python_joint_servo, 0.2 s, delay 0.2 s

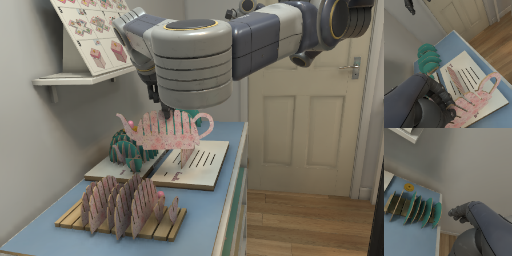R joints 50 71 -52 98 51 -97 27, 540 -269 316, 0 0 -100, 100 0 0, 96, tips 15 -12 123, 21 106 124, 4 106 125, -13 107 122, -28 104 102. L joints 75 83 -83 104 109 -73 -42, 415 239 238, -3 2 -100, -36 93 3, 0, tips 16 -42 124, 21 -56 125, 4 -54 123, -10 -40 66, -21 -39 60. Torso joints 692. Base. Camera -56 787 436, 56 -77 -32, -82 -57 -6
right.servo_j([0.870, 1.232, -0.899, 1.719, 0.898, -1.691, 0.472])
right.gripper.move(0.096)
right.move_thumb(0.015, -0.012, 0.123)
right.move_index(0.021, 0.106, 0.124)
right.move_middle(0.004, 0.106, 0.125)
right.move_ring(-0.013, 0.107, 0.122)
right.move_little(-0.028, 0.104, 0.102)
left.servo_j([1.305, 1.443, -1.444, 1.809, 1.895, -1.265, -0.739])
left.gripper.move(0.000)
left.move_thumb(0.016, -0.042, 0.124)
left.move_index(0.021, -0.056, 0.125)
left.move_middle(0.004, -0.054, 0.123)
left.move_ring(-0.010, -0.040, 0.066)
left.move_little(-0.021, -0.039, 0.060)
torso.move(0.692)
base.move(0.000, 0.000, 0.000)

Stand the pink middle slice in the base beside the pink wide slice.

right.servo_j([0.871, 1.229, -0.901, 1.721, 0.896, -1.689, 0.471])
left.servo_j([1.077, 1.435, -1.429, 1.717, 1.999, -1.420, -1.030])
left.move_thumb(0.018, -0.056, 0.118)
left.move_index(0.020, -0.050, 0.122)
left.move_middle(0.004, -0.049, 0.120)
left.move_little(-0.020, -0.039, 0.060)
torso.move(0.693)
